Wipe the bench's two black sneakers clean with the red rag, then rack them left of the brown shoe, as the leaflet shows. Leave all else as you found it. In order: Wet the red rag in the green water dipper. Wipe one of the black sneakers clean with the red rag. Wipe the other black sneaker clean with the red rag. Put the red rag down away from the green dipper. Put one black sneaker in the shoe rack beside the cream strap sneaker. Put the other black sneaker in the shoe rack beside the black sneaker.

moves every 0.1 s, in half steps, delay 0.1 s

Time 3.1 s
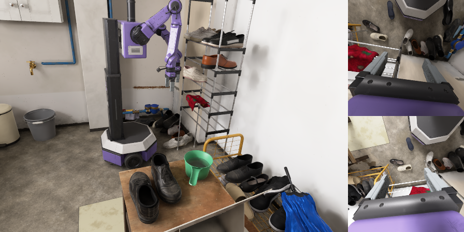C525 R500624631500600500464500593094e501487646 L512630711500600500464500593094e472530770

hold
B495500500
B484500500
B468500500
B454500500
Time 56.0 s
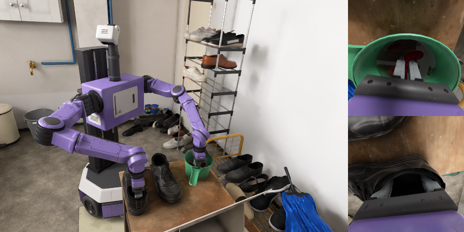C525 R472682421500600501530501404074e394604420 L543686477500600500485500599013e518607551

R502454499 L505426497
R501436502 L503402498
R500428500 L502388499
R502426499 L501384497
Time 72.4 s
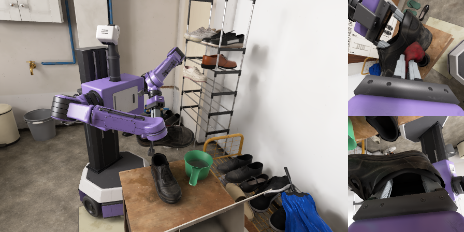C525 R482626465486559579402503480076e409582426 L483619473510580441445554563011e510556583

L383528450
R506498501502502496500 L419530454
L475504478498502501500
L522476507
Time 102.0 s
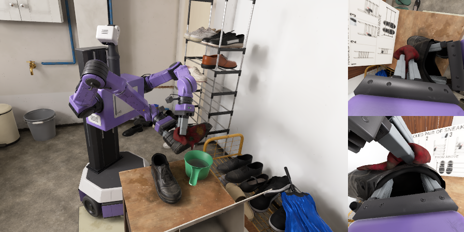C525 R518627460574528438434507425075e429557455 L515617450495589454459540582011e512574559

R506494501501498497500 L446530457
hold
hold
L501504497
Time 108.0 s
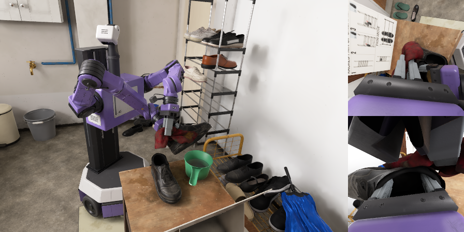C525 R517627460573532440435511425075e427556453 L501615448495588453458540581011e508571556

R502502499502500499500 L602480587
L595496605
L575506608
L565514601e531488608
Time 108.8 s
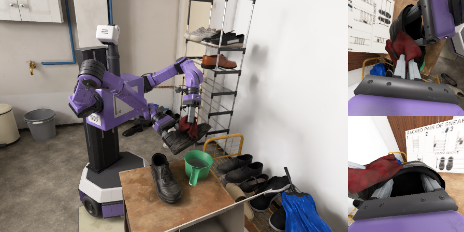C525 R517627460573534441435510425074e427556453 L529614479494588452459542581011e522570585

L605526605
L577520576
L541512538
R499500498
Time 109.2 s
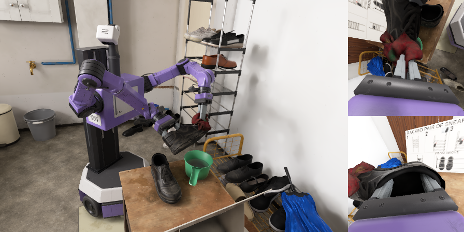C525 R517627460573534441435510425074e426556453 L545618496494588452458541581011e525575600

hold
hold
hold
hold
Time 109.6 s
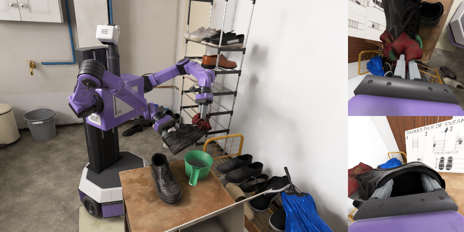C525 R517627459573534441434510425074e426556453 L545618496494588453459541581011e525575600

R502500499
hold
hold
hold
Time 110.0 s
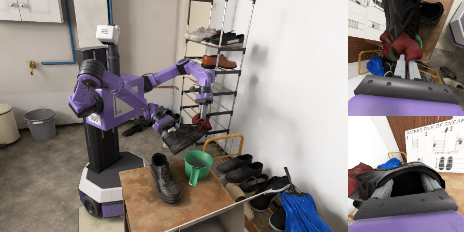C525 R517627459573534441434510425074e426556453 L545618496494588453458541581011e525575600

hold
hold
hold
hold
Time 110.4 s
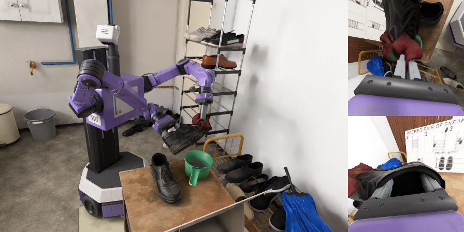C525 R517627459573534441434511425075e426556453 L545618496494588453458541581011e525575600

hold
hold
hold
hold
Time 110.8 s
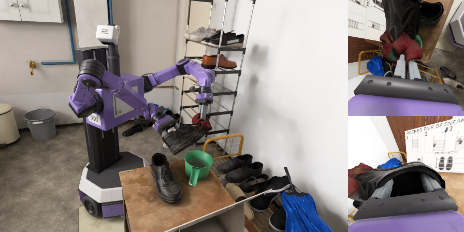C525 R517627459573534440434511425075e426556453 L545618496494588453458541581011e525575600

hold
hold
hold
hold
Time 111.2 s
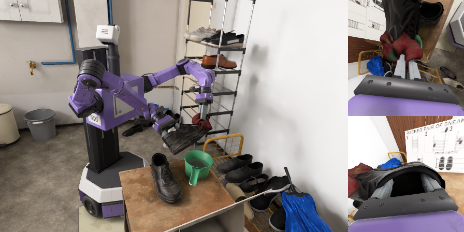C525 R517627459573534440434511425075e426556453 L545618496494588453458541581011e525575600

hold
hold
hold
hold
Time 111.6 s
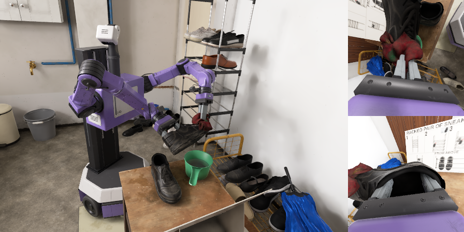C525 R517627459573534440434511425075e426556453 L545618496494588453458541581011e525575600

hold
hold
hold
hold
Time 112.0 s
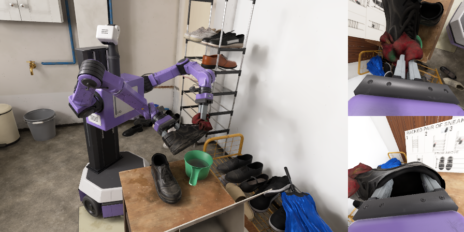C525 R517627459573534440434511425075e426556453 L545618496494588453458541581011e525575600

hold
hold
hold
hold
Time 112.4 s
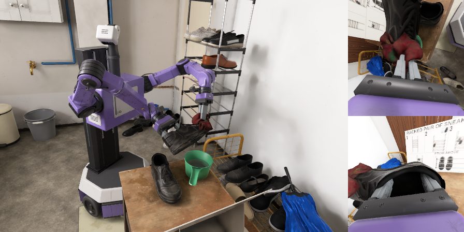C525 R517627459573534440434511425075e426556453 L545618496494588453458541581011e525575600

hold
L502480499
R500500500503500498500 L502456499
R492502498508508497500 L500424500497498499500
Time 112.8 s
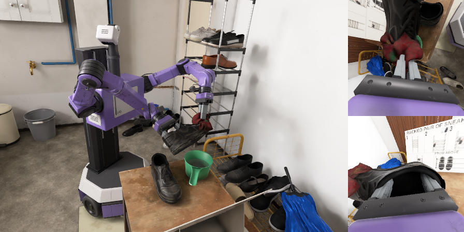C525 R517627459573534441434511425075e426556453 L545616496494588453458541581011e525575600

R481502494514518495500 L496410505
R466506490524534493500 L492422513494496499500
R454508486534548493500e485480517 L491446518493494497500
R444510485539556493500e484478519 L490470524491492497500
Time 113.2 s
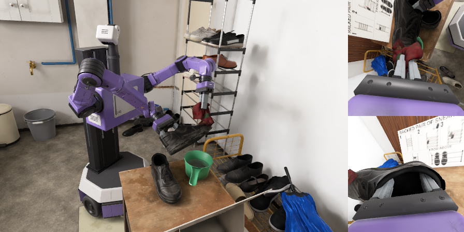C525 R513627458566538435425519436070e426555454 L544602497495587451457543580011e523571601

R442510487541558493500e478478518 L490478524489494498500
R442510489540558491500e475476517 L489480522489494498500
R442510489540558491500 L489480522490494500500
R440510491540558491500 L489478522489492498500
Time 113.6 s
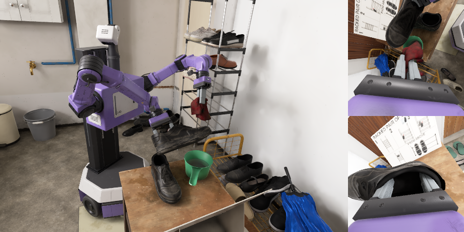C525 R503629456542553427410533472070e425553456 L542598502499584446455548575011e522570608

R440510491540558491500 L488478525489492498500
R441510492540560491500e460482499 L487480524489492498500
R442512494541560493500 L489480522491492497500
R443512495541558493500 L490482521491492497500
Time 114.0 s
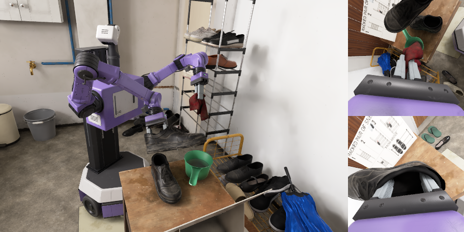C525 R492630455518570431409538514070e421550457 L539594506503580440452553570011e520571615

R444514497540558491500 L490480521491492497500
R443518498539558493500 L491484518490494500500
R446526499539560493500e450500477 L493486515493496500500e483500536
R446538499539558493500e448508468 L498494508
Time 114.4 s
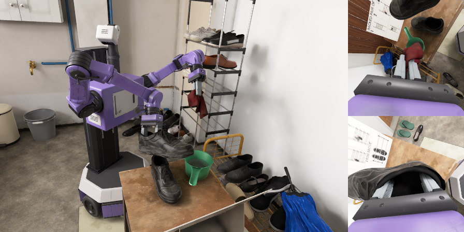C525 R481633454499585447423533554070e415550455 L537591510506577436450558565011e519572622

R447546500539558493500e447514462 L499498503497498499500
R447554500539558493500 L500500500
R450562501539556493500
R460582501531548493500
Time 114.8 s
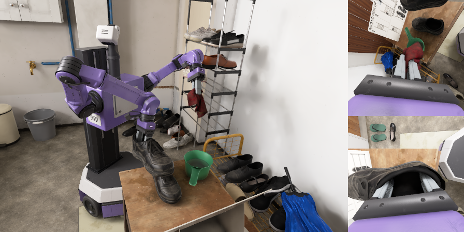C525 R471641454487595472449518584070e409553448 L537590511507576435450559563011e518572624

R468602500524536496500e480536458
R483618500512522496500e509538464
R494620499e529538472
R500614500e542532483
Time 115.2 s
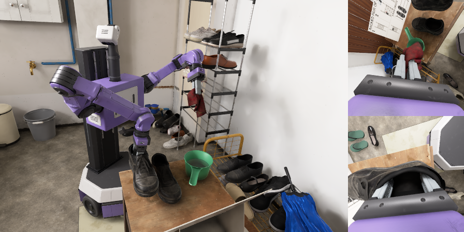C525 R466659454485598489469505595073e407560440 L537590511507576435450558564011e518572624

R501602502e542530490
R502580499
R502560499
R503540498
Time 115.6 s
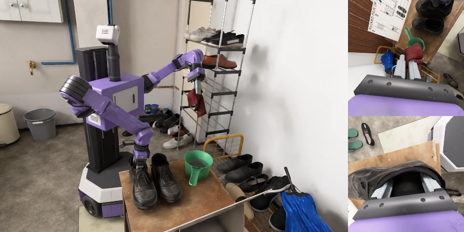C525 R466676454485598490469505595074e416568436 L537590511507576435449558564011e518572624

R503528501
R504516499
hold
hold
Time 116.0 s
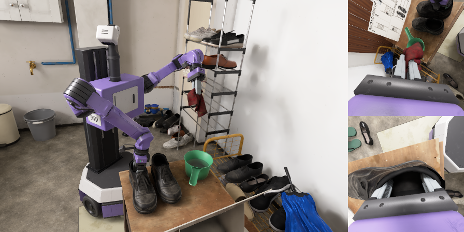C525 R466681455486598489469506595075e420570436 L537590511507576435450558564011e518572624

R502500499
hold
R502500499500500500500
R502500499500500500490
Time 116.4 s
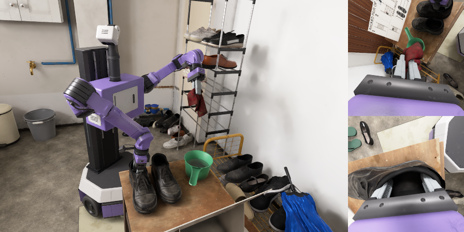C525 R466681454486598489469506595075e420570436 L537590511507576435450558564011e518572624

R502500499500500500490
R502502499499500498460
hold
hold
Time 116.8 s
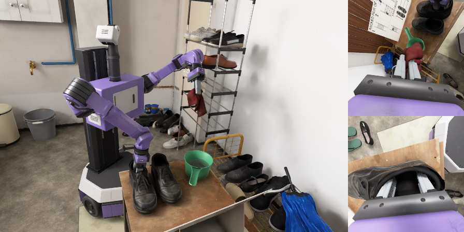C525 R466681454486598489469506595041e420570436 L537590511507576435450558564011e518572624

hold
R502500499
R502486499
R502464499
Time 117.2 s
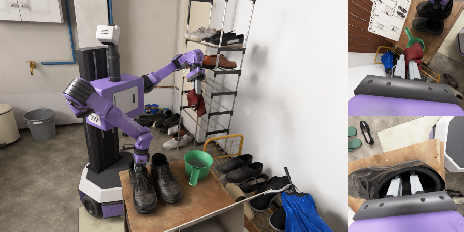C525 R466681454486598489469506595025e420570436 L537590511507576435450558564011e518572624

R502434499e452462509
R503410501e440456512
R506396501e434454517 L502504496502500499500
R511396505e442456521 L504512488506502498500
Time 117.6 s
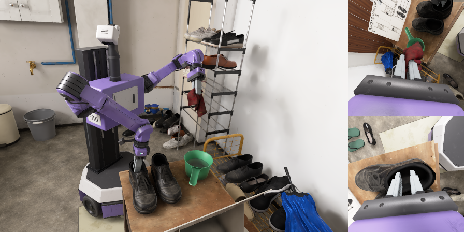C525 R466668454487599489469506595025e414565437 L537590511507576435450558564011e518572624

R530422516503498498500 L508536465518510497500
R551458528507498495500 L512562440534520496500
R568492535508496494500 L516582421544526496500
R574510536509498492500 L518588414550528495500
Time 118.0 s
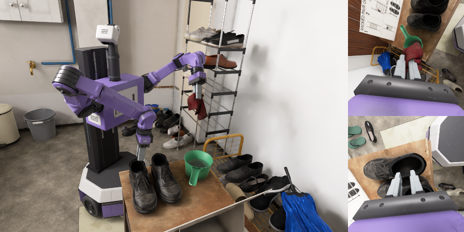C525 R472655458489599491468505595025e409560440 L538596505504584446456550574011e519569616

R573516539508496490500 L517588415550528495500
R573518542509496489500e542512508 L518586417550528495500
R575518541509496489500e542514508 L518586417550528495500
R575518538509498489500e539516507 L521584418549528493500
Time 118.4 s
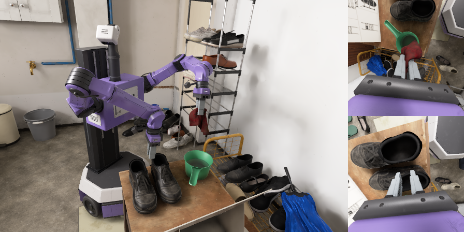C525 R484657465494600495466502594025e419562442 L541611490499596473471526592011e520567587

R564516533508498490500 L516572428541524493500
R550512526 L515554444533518494500
R531508517504498495500 L509532464521512495500
L507514483510506498500
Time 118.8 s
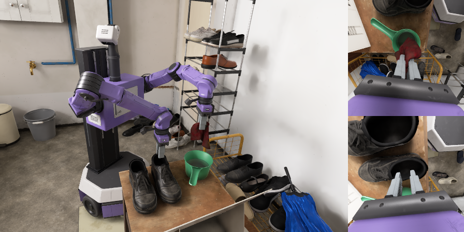C525 R494660471499600499465500594025e427566444 L543623478499600496484503599011e512575558

hold
hold
hold
L504502495503502501500
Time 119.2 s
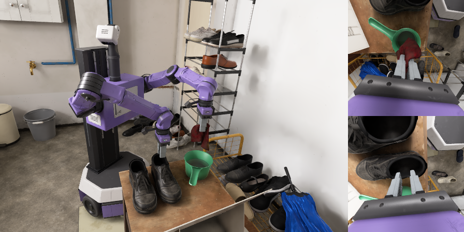C525 R495660471500600500464500593025e429566444 L543624478500600499485501599011e510578552

hold
hold
hold
hold
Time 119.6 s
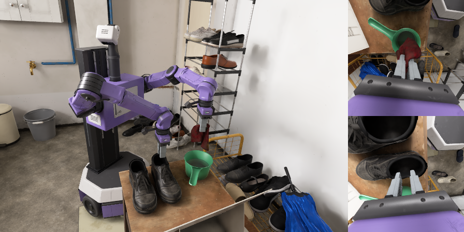C525 R495660471500600500464500593025e429566444 L543624477500600499486501599011e509578552

hold
hold
hold
hold
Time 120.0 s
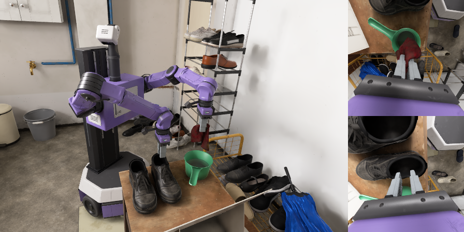C525 R495660471500600500464500593025e429566444 L543624477500600499486501599011e509578552

hold
hold
R499506496 L503518498
R498510494 L502538496
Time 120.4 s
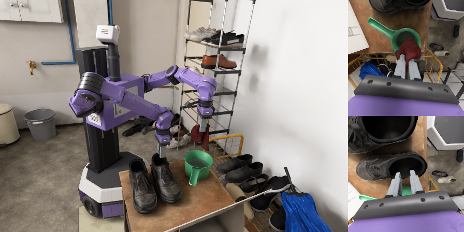C525 R495660471500600500464500593025e429566444 L543624477500600499486501599011e509578552

R498518490 L501566497
R496524488 L499584496
R496532491 L501596497
R498540494 L502596496
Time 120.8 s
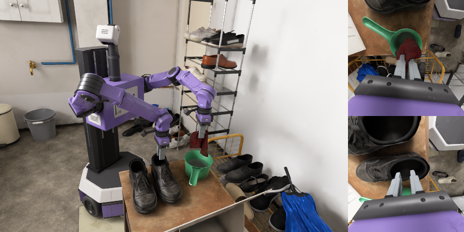C525 R495662470500600500464500593025e428567443 L543635477500600500486500599011e512580553

R502544499 L501596497
R502546499 L503594498
R502546499e507512495 L503594498
R502548499 L503594498
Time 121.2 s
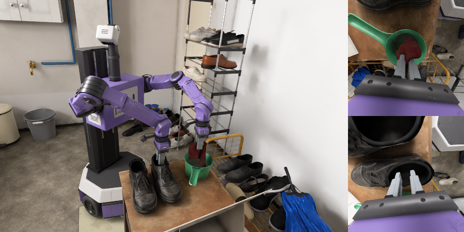C525 R494670469500600500464500593025e431569443 L543652477500600500486500599011e516586554

R502548499 L502596496
R502548499500498500510 L502596496
R502546499 L503594498
R502540499500500500521 L503588498
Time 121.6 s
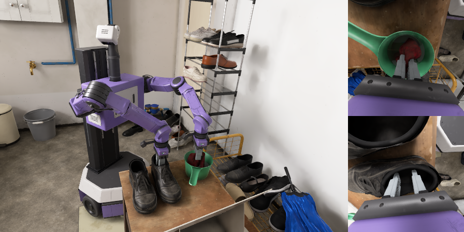C525 R494678469500600500464500593035e434573442 L543668477500600500486500599011e518594553

R502528499 L503566498
R502516499500500500526 L502540496
L503522498
R502504499500500500523 L502518499
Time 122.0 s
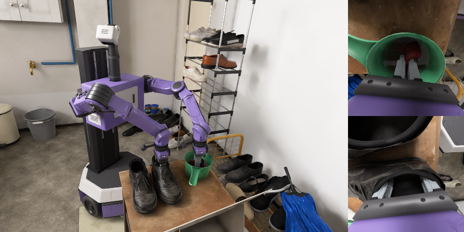C525 R494682469500600500464500593072e436576442 L543678477500600499486501599011e518601552

R502504499 L503516498
L502512496
hold
hold
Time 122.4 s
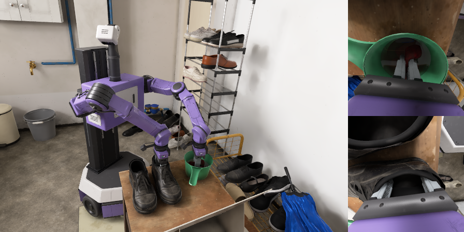C525 R494682469500600499464501593074e436576443 L543680477500600499486501599011e518602552

L503504498
hold
hold
hold
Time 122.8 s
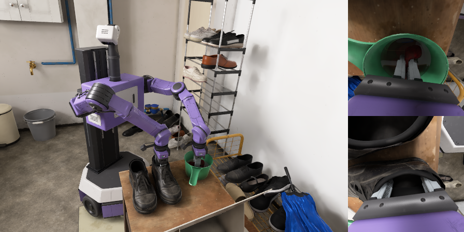C525 R494682469500600499464501593074e436576443 L543681477500600499486501599011e518602552

hold
hold
hold
hold
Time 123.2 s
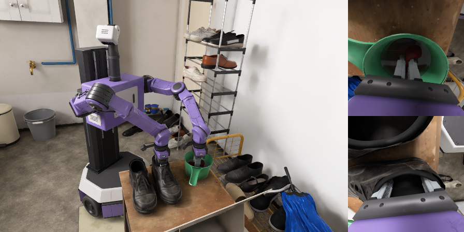C525 R494682469500600499464501593074e436576443 L543681477500600499486501599011e518602552

hold
hold
hold
L502506496
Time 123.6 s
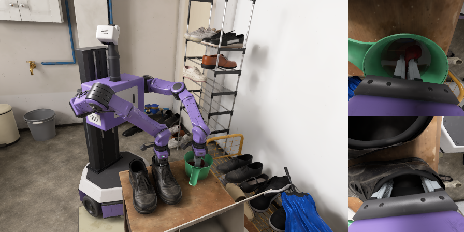C525 R494682469500600499464501593074e436576443 L543681477500600499486501599011e518602552

hold
hold
hold
hold
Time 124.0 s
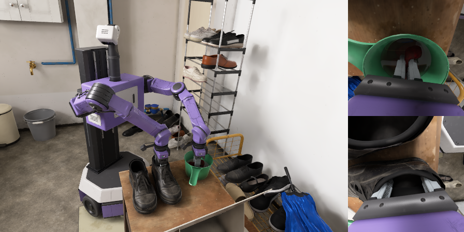C525 R494682469500600499464501593074e436576443 L543681477500600499486501599011e518603552

hold
R502490499 L503482498
R502472499 L503458498e502452513
R503446501 L503422498
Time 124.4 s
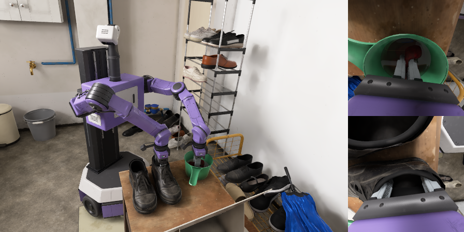C525 R494681469500600500464500593074e436575443 L543679477500600500486500599011e518602552

R503426501e458458500 L503398498
R503418501 L503382498
R503416498 L502378496
R503416498 L501378497
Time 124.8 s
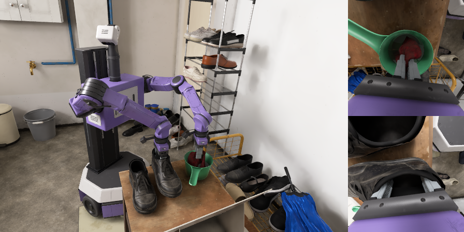C525 R494669469500600501464499593074e431571442 L543661477500600499486501599011e518593554

R503414498 L501378497
R503414501e456460506 L499380498
R504416499502500499500 L496378498500498500500
R501418497504500499500 L484378499497496499500
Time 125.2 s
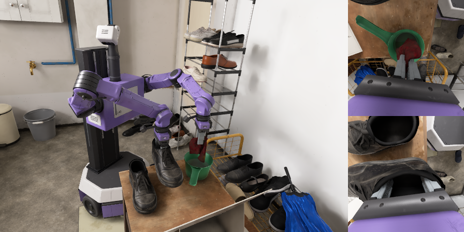C525 R494654469499600501464499593074e425565443 L543640477500600499486501599011e515583554

R499420496509498499500 L468376500491492501500
R497424495516498499500 L448378502487486502500
R497428495522498500500 L432380503482482503500e482414573
R494432492524500500500 L420382504480478502500e480416577
